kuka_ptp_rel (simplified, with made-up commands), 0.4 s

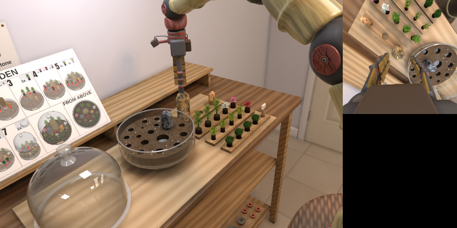R joints 40 38 12 60 0 70 116, 606 -474 198, 0 1 -100, -40 92 1, 66. Torso joints 247. Camera 223 422 644, 38 -77 -51, -92 -39 -9

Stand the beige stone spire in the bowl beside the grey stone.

PTP_REL {A1 0.37, A2 0.88, A3 0.01, A4 -0.60, A5 0.01, A6 -0.28, A7 -0.37}
